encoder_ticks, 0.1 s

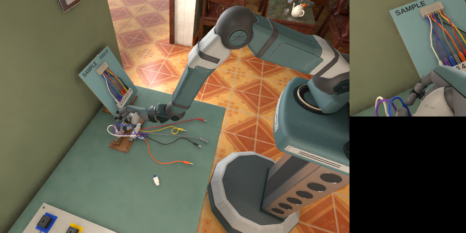R joints -22 62 99 -54 71, 683 290 59, 44 79 -44, 89 -46 6, 3, tips 24 35 106, 19 62 108, 6 44 65. Torso joints 629. Base. Camera 291 617 704, 26 -57 -78, -91 -42 1
1799,2759,3180,1437,2857,3,24,35,106,19,62,108,6,44,65,629,0,0,2048

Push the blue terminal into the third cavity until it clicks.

1799,2747,3183,1448,2842,5,18,33,106,18,61,107,6,43,72,629,0,0,2048
